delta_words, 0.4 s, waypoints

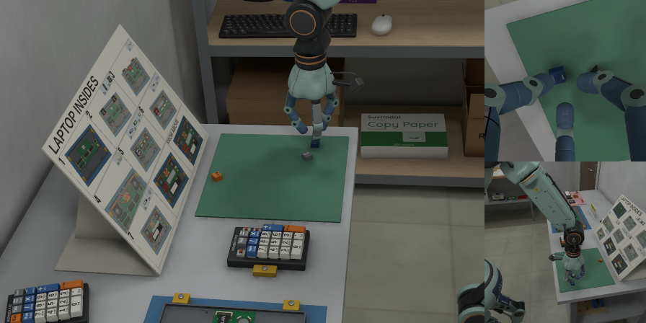R 67 909 1340, 0 100 -1, -80 0 -59, 26, tips 0 -21 147, 18 10 147, -18 10 147. Base. Camera 960, -5 59 81, 100 8 0

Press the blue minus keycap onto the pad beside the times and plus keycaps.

R right 3 down 18 away 9 tipaway 0 close 1t500500500i500500500m500500500 B500500500
